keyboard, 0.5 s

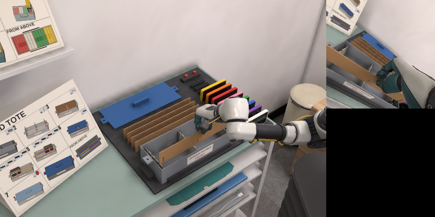R 130 950 945, -6 99 9, -57 -11 81, 0, tips 15 42 123, 24 53 126, 7 53 125, -10 42 56, -22 42 51. Base. Camera 1106, -1 67 75, 100 1 0

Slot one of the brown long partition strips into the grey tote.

> d2 f3 w1 i2 j1 index 0 -1 0
